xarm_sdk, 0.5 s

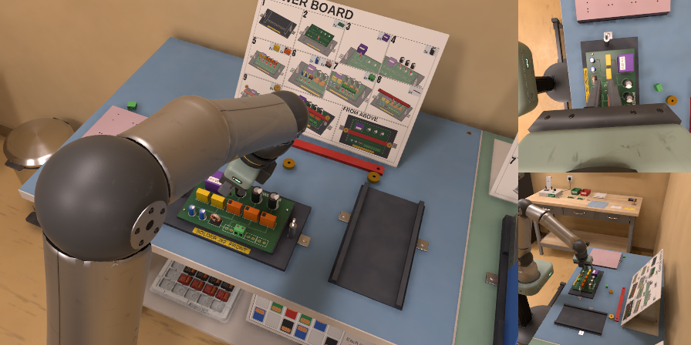R 468 26 96, -1 39 -92, 100 3 0, 12. Base. Camera -12 -209 760, 61 22 -76, 40 -91 6
arm.set_servo_cartesian([468.1, 25.9, 96.2, -179.9, -22.9, 91.9])
arm.set_gripper_position(92)
base.move(0.0, 0.0, 0.0)

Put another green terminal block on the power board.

arm.set_servo_cartesian([435.6, 9.7, 53.2, -179.7, -22.6, 91.8])
arm.set_gripper_position(0)
base.move(0.0, 0.2, 0.0)
